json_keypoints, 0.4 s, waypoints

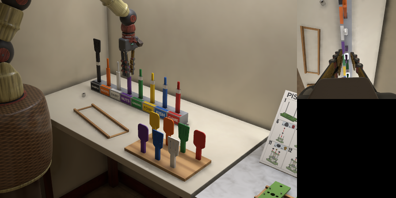R 669 -85 172, 0 1 -100, 100 -1 0, 28. Base. Camera -670 -1440 889, 67 61 -42, 67 -74 0
{"arm": {"points": [669.5, -86.3, 291.9, 645.0, -85.2, 171.9, 693.5, -85.5, 171.8]}, "base": [0.0, 0.0, 0.000]}

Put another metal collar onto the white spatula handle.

{"arm": {"points": [670.7, -85.3, 308.1, 645.6, -84.3, 188.2, 694.1, -85.0, 187.9]}, "base": [0.4, 0.0, 0.000]}
